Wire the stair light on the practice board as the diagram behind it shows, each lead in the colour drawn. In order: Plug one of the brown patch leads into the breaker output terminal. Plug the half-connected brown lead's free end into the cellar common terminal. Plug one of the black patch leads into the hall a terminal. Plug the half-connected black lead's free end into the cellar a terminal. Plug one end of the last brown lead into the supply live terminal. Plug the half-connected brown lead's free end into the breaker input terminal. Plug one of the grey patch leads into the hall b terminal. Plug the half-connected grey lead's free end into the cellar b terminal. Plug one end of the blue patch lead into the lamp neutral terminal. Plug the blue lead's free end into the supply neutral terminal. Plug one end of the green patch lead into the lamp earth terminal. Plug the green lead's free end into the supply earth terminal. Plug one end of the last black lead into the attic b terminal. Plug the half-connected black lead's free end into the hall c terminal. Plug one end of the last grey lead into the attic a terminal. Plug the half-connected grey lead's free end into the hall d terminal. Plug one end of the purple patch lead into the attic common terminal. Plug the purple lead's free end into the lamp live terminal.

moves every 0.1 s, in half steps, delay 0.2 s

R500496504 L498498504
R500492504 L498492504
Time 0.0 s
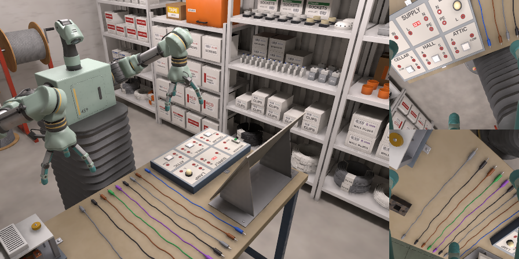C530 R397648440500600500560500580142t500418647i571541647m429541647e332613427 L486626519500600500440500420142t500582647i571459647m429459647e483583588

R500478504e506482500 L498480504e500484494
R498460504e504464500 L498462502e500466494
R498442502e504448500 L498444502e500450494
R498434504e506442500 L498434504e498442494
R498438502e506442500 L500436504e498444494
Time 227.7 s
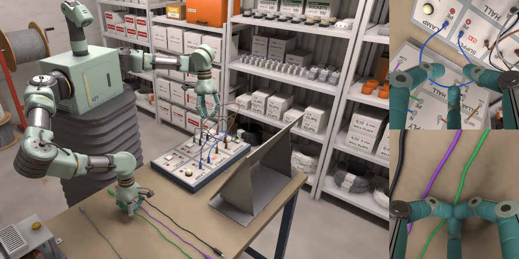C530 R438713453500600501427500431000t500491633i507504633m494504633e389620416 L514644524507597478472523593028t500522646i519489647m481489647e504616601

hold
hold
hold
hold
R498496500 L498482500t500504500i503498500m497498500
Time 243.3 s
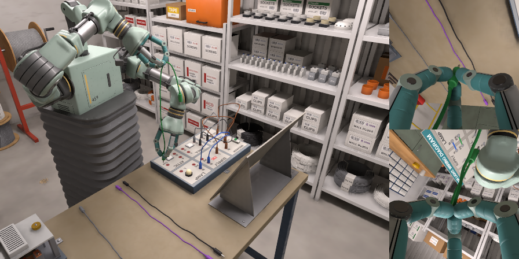C530 R476577483576565494503506600000t500491634i507504633m494504634e400564431 L471663477470590468561544566007t500511645i510495646m489495645e494633562

hold
R504510500500494500500 L509498518502494500500
R510522498500490504500 L520498533504484500500
R526536505500484506500 L541498560506466500500
R539544516500482508500 L556498579508454500500
R549550526500478508500 L569498597510444500500
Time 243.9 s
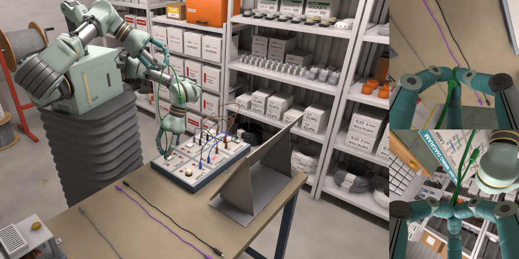C530 R478579483575566497498506600000t500491634i507504633m494504634e400566430 L473663481472590468557543570007t500511645i510495646m489494645e494634564

R551556528500476508500 L571498603512440499500
R551564522502476510500 L569502603512438499500
R545574512502476510500 L565512597512438499500
R536598496502476510500 L556538581512438499500
R523622483502474508500 L545562564512440499500
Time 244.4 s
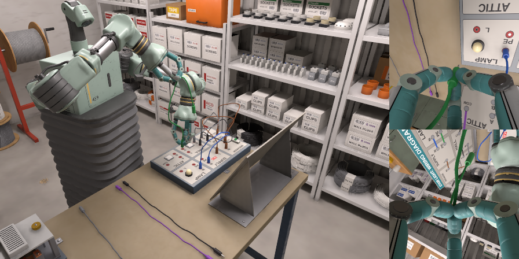C530 R489593487570571510481505598000t500491634i507504633m494504634e408577429 L489663502488593466520536591007t500511645i510495646m489494645e499635584

R510640467502476508500 L530584545512450499500
R500642460502478508500 L519590529510462498500i475511483
R492632454500482508500 L509586516506476498500
R488614459500486506500 L502576508
R489580473 L498556504
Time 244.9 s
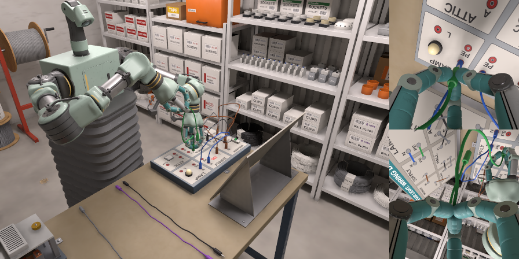C530 R493622482561575524463501593000t500491634i507504633m494504634e409598424 L499680514501596472482528594007t500511645i510495646m489494645e497643597

R493546488500496500500 L498538504
R496518500 L498518502
hold
hold
hold
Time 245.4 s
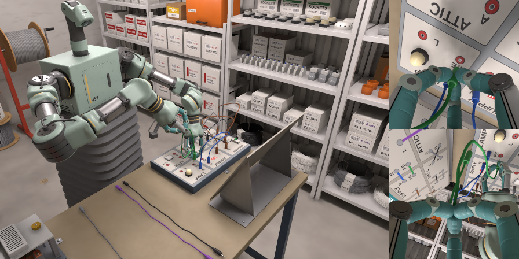C530 R492636478559576527458500591000t500491634i507504633m494504634e403610420 L499691515502596472480527594007t500511645i510495646m489494645e494650599

hold
hold
Lm525511483
hold
hold
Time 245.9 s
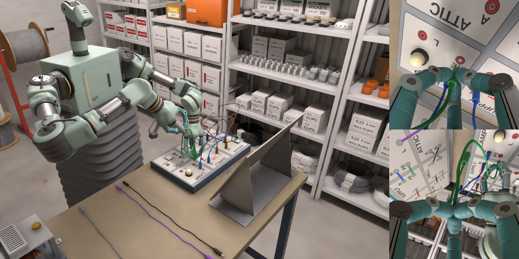C530 R492636478559576527458500591000t500491634i507504633m494504634e403610421 L499691515502596472480528594007t500511645i510495646m489494645e494650599

hold
hold
hold
hold
L498500502
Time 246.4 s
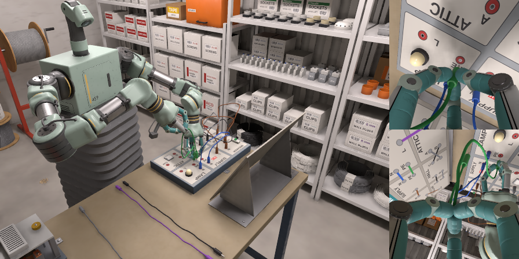C530 R492636478559576527458500591000t500491634i507504633m494504634e403610421 L499690515502596472480528594007t500511645i510495646m489494645e494650599

L498504500498500500500
L498508500i475510482
L500510500
L498512500
L498512500498500500500
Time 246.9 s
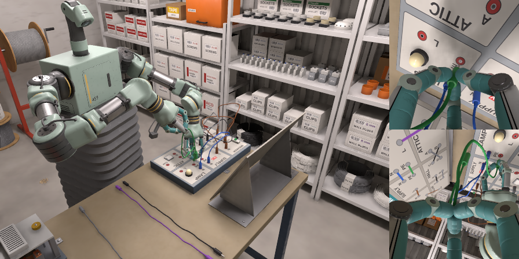C530 R492636478559576527458500591000t500491634i507504633m494504634e403610421 L499692514502596472480528594007t500510645i510494646m489494645e493651600

L498512500
L498510502
L498510502
L498512502
L498514502
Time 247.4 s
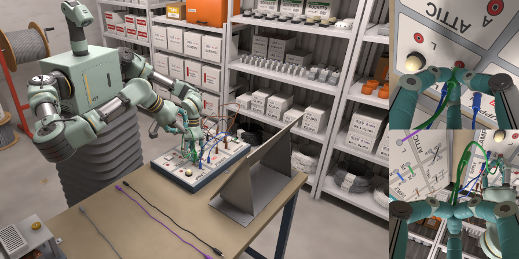C530 R492636478559576527458500591000t500491634i507504633m494504634e403610421 L499695514502596471480529594007t500510645i510494646m489494646e492653600

R500498500 L498516502
L496518504t500485491
L496518504
L496520506
L496524506
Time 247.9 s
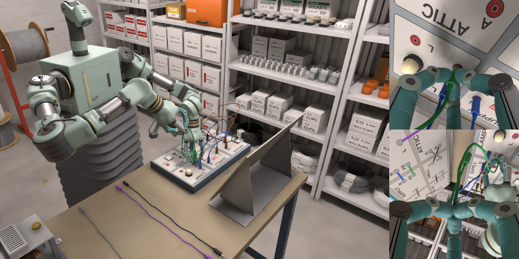C530 R492636478559576527458500591000t500491634i507504633m494504634e403610421 L499697514502595470480530593007t500509644i510493645m489493645e491654601

L496526506
L496526504t500485491i477515483m523515483
L496522504
hold
hold
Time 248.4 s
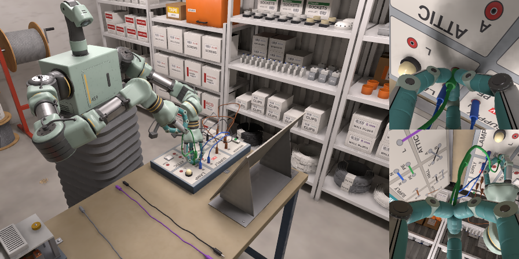C530 R492636478559576527458500591000t500491634i507504633m494504634e403610421 L498698515503595470480530593007t500509644i510493645m489492645e490656601

hold
hold
hold
hold
hold
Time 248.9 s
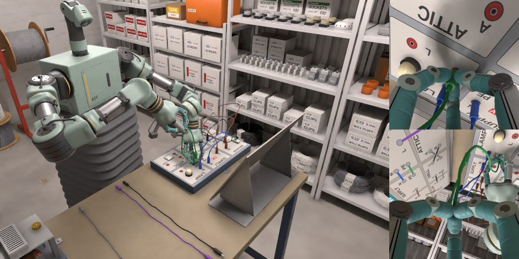C530 R492636478559576527458500591000t500491634i507504633m494504634e403610421 L498698515503595470480530593007t500509644i510493645m489492645e490656601

hold
hold
hold
hold
hold
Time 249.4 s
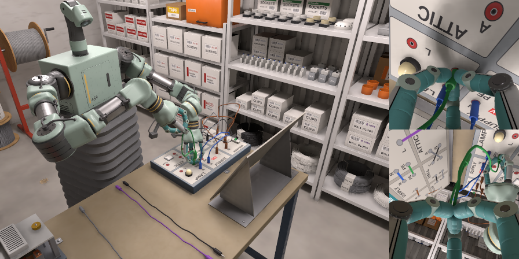C530 R492636478559576527458500591000t500491634i507504633m494504634e403610421 L498698515503595470480530593007t500509644i510493645m489492645e490656601

hold
hold
hold
hold
L498516504t500489494i482511488m518512489
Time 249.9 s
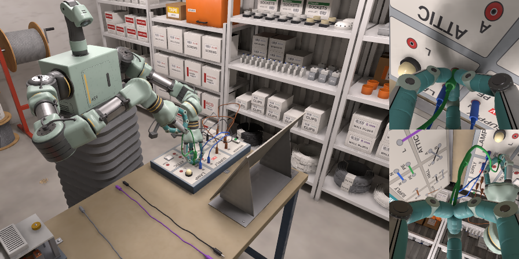C530 R492636478559576527458500591000t500491634i507504633m494504634e403610421 L498698515503595470480530593007t500509644i510493645m489492645e490656601

L498510504t500496498i493504497m506504497
L496498506t500501500i501500500m499500500
L496482508t500502500i501499500m499499500
L499462512t500504500i502499499m498499499
L501442516t500505500i502499499m498499499
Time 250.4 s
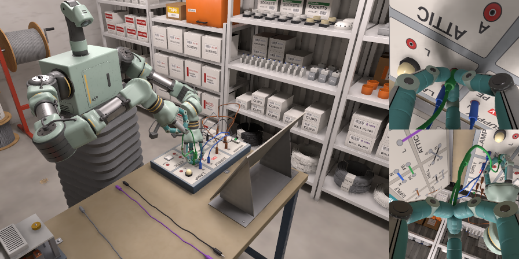C530 R492636477559576527458500591000t500491634i507504633m494504634e403610421 L498698515502595470480529593010t500509644i512492646m488491646e490656601

L511424525t500514502i511494500m489495500
L524412531t500514502m490496501
L536404532500502500500t500511502
L541404528500508500500i504499501
L536414508498518500500
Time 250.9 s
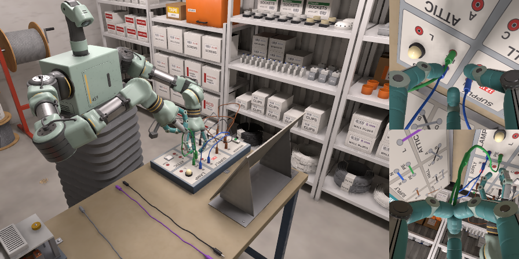C530 R492636478559576527458500591000t500491634i507504633m494504634e403610421 L501684520502596471480529593034t500524645i522487646m478487646e494648604

L529426489496528500500
L519438469494536502500m499500501
L514444459492542500500
L512448455492544500500m499500500
L512448455492544500500
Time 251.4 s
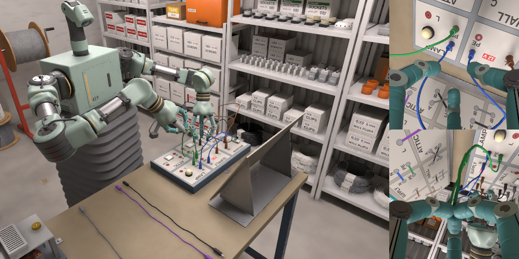C530 R492636478559576527458500591000t500491634i507504633m494504634e403610421 L508667519496595468497532595039t500527646i524486647m476486647e500635604

L512448453492544500500
L514448453492546500500t500501500
L514448455492546500500
L512448455492546500500
L512448455492544500500
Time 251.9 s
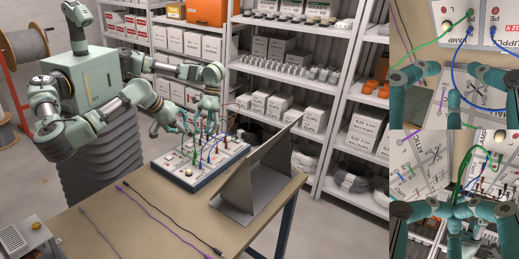C530 R492636478559576527458500591000t500491634i507504633m494504634e403610421 L512655508483593466530537588040t500528646i524486647m476486646e503625593

L512448455492544498500
L510450453492542498500
L506456452492540498500
L489474448494532500500
L475494445496524500500
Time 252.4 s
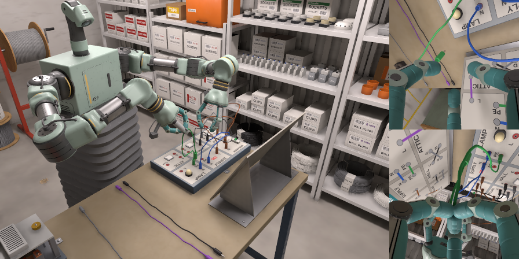C530 R492636478559576527458500591000t500491634i507504633m494504634e403610421 L514644497472591469558542570040t500528646i524486647m476486646e503612579

L466510452
L468512464
L479510483
hold
hold
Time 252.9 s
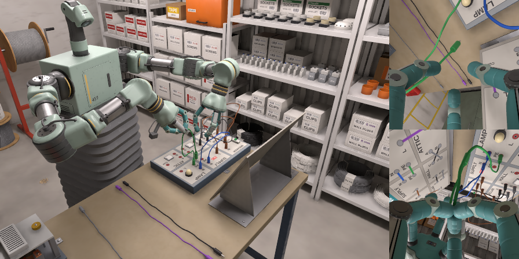C530 R492636477559576527458500591000t500491634i507504633m494504634e403610421 L509644486467590471567544561040t500528646i524486647m476486646e499608566

L498498504
hold
hold
hold
hold
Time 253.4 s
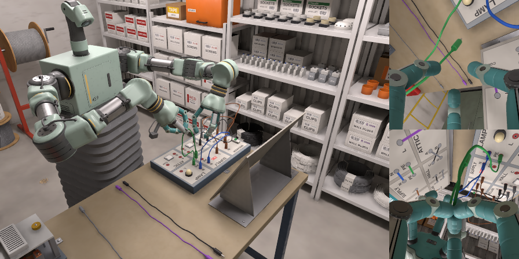C530 R492636477559576527458500591000t500491634i507504633m494504634e403610421 L509644486467590471566544561040t500528646i524486647m476486646e499609565

L496498504
hold
L496498504
hold
hold
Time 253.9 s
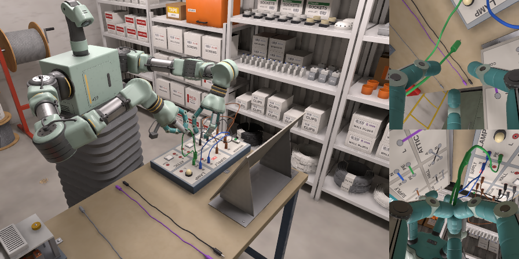C530 R492636477559576527458500591000t500491634i507504633m494504634e403610421 L509644486467590471566544561040t500528646i524486647m476486646e499609566

hold
hold
hold
hold
hold
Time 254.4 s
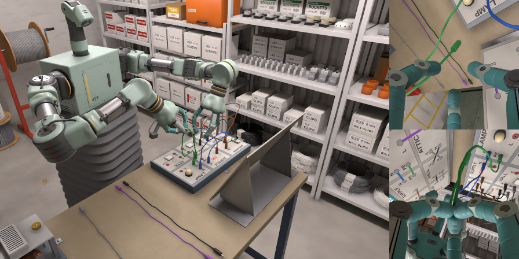C530 R492636477559576527458500591000t500491634i507504633m494504634e403610421 L509645486467590471566544561040t500528646i524486647m476486646e499609566

L492512500t500496500i495503499m504502500
L484530497
L476552491t500496500i495502500m504502500
L471564487502500498500t500501500i499500500m501500500e489556487
Re502494502 L467572488t500495498i493504497m507504497e489558485
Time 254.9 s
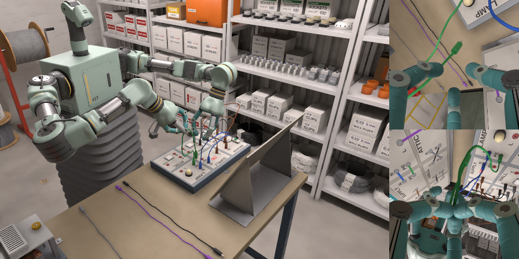C530 R492636477559576527458500591000t500491634i507504633m494504634e403610421 L507648485467590471566544561033t500525646i521488646m479488646e499611566

L467572488t500497500i499501500m502501500
L473560489t500494498i493504497m507504497
L480544493t500489495i485509492m515509492
L488522497t500499500i498501500m502501500
L494508500t500495498i494504497m506504497
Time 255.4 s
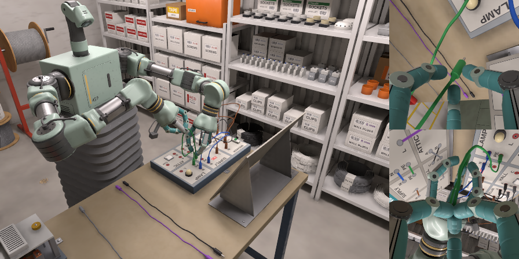C530 R492636477559576527458500591000t500491634i507504633m494504634e403609420 L501664482468590472567543561020t500519645i514492644m485491644e497623565

Lt500506504i510494505m491495505
L498498504t500507504i511494505m490494505
Lt500507504i512493505m488494505
Lt500502501i503498501m497498501
Lt500499499i499501499m501501499
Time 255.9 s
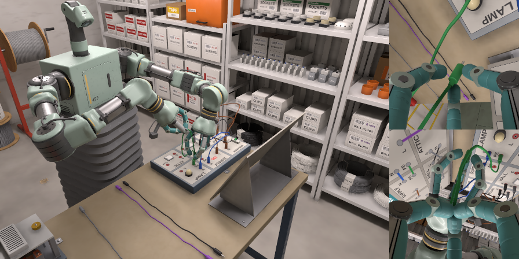C530 R492636477559576527458500591000t500491634i507504633m494504634e403609420 L500666481468590472567543561027t500522647i519489647m482489647e497625564

hold
Li498501499
hold
hold
hold
